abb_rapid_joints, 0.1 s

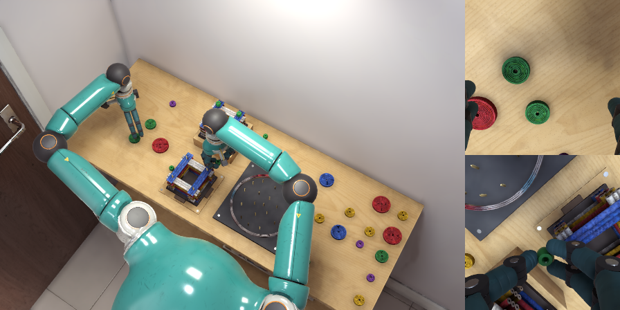R joints 137 13 -69 70 102 -99 -55, 422 179 127, 0 0 -100, -80 59 0, 7, tips 0 -12 145, 12 12 146, -12 11 146. L joints 111 115 -82 96 -75 89 60, 426 541 78, -1 1 -100, 59 81 0, 126, tips 0 75 146, 12 -74 147, -12 -74 147. Torso joints 343. Base. Camera -199 -310 1612, 39 27 -88, 54 -84 -2
T_ROB_R: MoveAbsJ [136.9,13.2,-69.4,70.2,102.1,-98.5,-55.1], vmax, fine, tool0;
T_ROB_R: g_MoveTo 6.9;
T_ROB_R: Set_thumb [0.0,-12.4,145.1];
T_ROB_R: Set_index [11.5,11.8,146.1];
T_ROB_R: Set_middle [-11.5,11.4,146.1];
T_ROB_L: MoveAbsJ [111.5,115.1,-82.1,96.0,-74.5,89.3,60.2], vmax, fine, tool0;
T_ROB_L: g_MoveTo 126.1;
T_ROB_L: Set_thumb [0.0,75.5,145.6];
T_ROB_L: Set_index [11.5,-73.8,146.7];
T_ROB_L: Set_middle [-11.5,-73.7,147.1];
Set_torso [343.2];
Set_base [0.0,0.0,0.0];

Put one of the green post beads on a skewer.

T_ROB_R: MoveAbsJ [138.7,7.3,-68.9,64.1,101.5,-98.3,-54.9], vmax, fine, tool0;
T_ROB_R: g_MoveTo 0.0;
T_ROB_R: Set_thumb [0.0,-5.0,141.7];
T_ROB_R: Set_index [11.5,5.9,144.0];
T_ROB_R: Set_middle [-11.5,5.6,144.1];
T_ROB_L: MoveAbsJ [111.5,115.0,-82.1,96.0,-74.5,89.3,60.3], vmax, fine, tool0;
T_ROB_L: Set_index [11.5,-73.9,146.6];
T_ROB_L: Set_middle [-11.5,-73.7,147.2];
Set_base [0.0,0.1,0.0];
